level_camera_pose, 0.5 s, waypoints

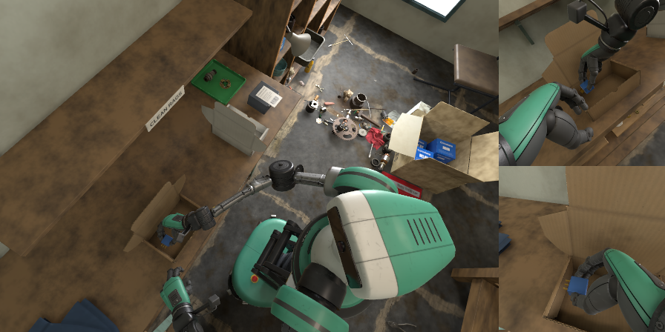R -173 1055 116, -24 82 -51, -82 11 56, 25, tips 15 26 124, 23 65 126, 7 67 125, -10 43 56, -22 42 51. L -95 1004 -16, 10 95 30, 68 15 -72, 32, tips 15 -23 124, 23 -70 126, 6 -70 125, -10 -40 66, -21 -39 59. Base. Camera 1965, 12 92 37, 99 -13 0
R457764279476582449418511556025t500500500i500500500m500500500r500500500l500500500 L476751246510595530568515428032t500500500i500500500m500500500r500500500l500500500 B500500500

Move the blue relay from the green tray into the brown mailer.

R455780279476582448418511556011t501517496i499491498m500492498l501500500 Lr500500499
